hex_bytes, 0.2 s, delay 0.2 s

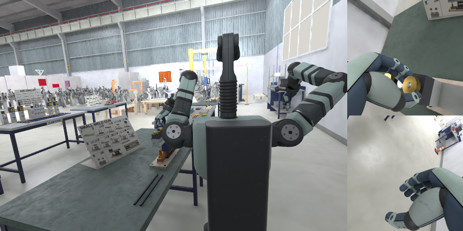R 668 204 1079, 1 100 0, 34 -1 94, 40, tips 12 13 104, 18 66 105, 4 66 105, -10 67 102. L -99 290 1107, 0 100 0, 83 0 56, 23, tips 12 -22 104, 20 -58 105, 5 -58 105, -8 -34 54. Base. Camera 518, -1 19 98, 100 6 0

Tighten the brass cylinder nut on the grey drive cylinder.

8007FA7FD8008008007E98008008008008008008008008008008008007F67ED7FD8097EBCD0E808008008008008008008008008008007FF7EE800800800
